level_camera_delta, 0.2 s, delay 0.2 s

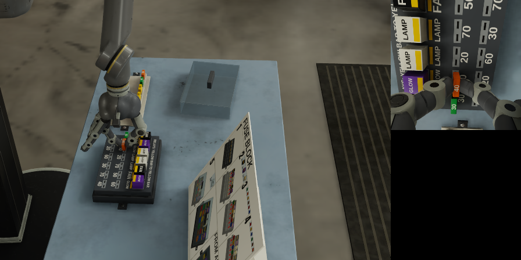R -205 1106 1280, 0 100 -1, -100 0 5, 2, tips 0 -13 174, 30 106 172, 0 12 177, -30 99 175. Camera 2027, 0 64 77, 100 0 0

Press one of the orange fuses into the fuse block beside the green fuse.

R500516501500500500498t500520490i500503498m500467481r500500500
